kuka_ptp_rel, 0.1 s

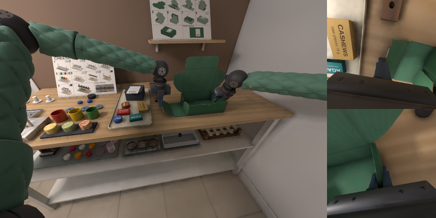R joints 108 49 -107 109 -102 60 -136, 839 -198 871, 47 16 -87, 34 -94 1, 8. L joints 124 39 -123 114 110 -72 84, 698 149 882, 0 1 -100, 35 -94 -1, 0. Torso joints 460. Base. Camera 148 17 1237, 81 17 -57, 20 -98 0

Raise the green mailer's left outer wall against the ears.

R: GRIP(4.3)
L: PTP_REL {A1 0.06, A2 -1.15, A3 0.54, A4 -0.99, A5 0.82, A6 -0.30, A7 0.06}
L: GRIP(0.1)
